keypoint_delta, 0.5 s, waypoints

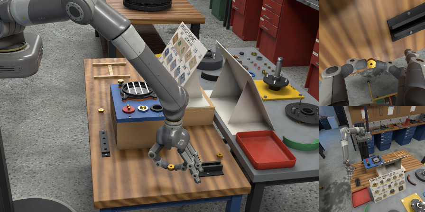R 81 832 1105, 3 100 0, 97 -3 -26, 19, tips 0 -24 157, 30 98 176, 0 19 159, -30 98 176. Base. Camera 1694, 2 47 88, 100 -5 0

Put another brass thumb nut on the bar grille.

R461434569513499487484500519t500507497i500500500m500491496r500500500 B500500500
